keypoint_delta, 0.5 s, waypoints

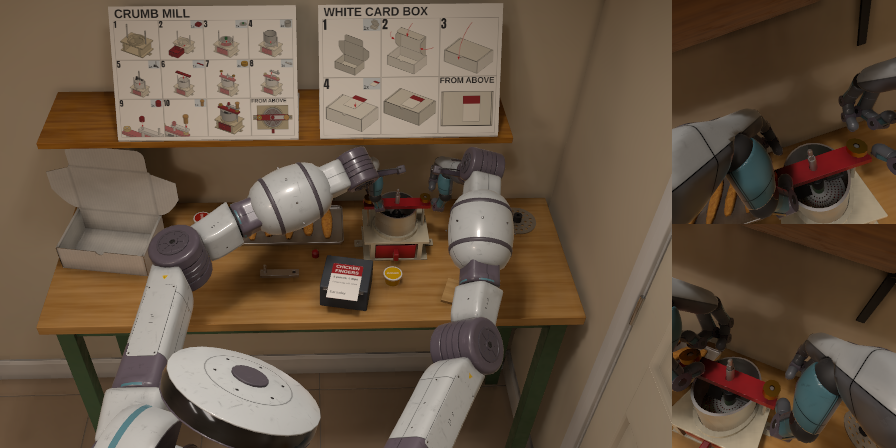R 262 1309 1470, -27 96 3, -2 -4 100, 21, tips 24 29 133, 25 86 135, 9 55 93. L 117 1308 1468, 25 97 6, 11 4 -99, 21, tips 24 -29 134, 26 -86 135, 9 -54 93. Base. Camera 2303, 0 69 72, 100 -1 0

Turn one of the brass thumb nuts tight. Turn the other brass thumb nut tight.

R460501501502501505502501496t501501500i500500501m500499500 L460501497501500502501500502t500499499i500499501m500500500 B500500500
